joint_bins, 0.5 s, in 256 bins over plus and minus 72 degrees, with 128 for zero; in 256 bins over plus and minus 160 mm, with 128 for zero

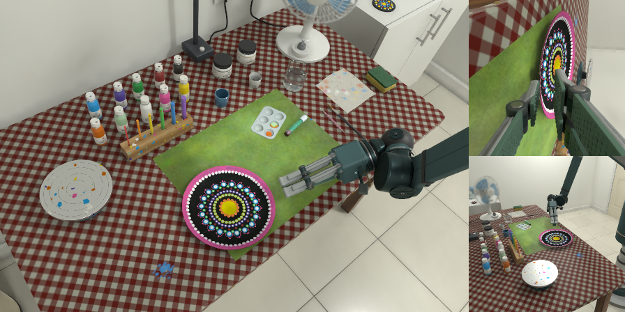R joints 92 57 161 64 113 -10, 257 -665 55, 84 36 -41, 38 15 91, 21. Torso joints 180. Camera 435 -120 948, -1 -57 -82, -99 -11 9

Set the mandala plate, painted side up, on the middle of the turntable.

123 131 131 129 126 129 32 128
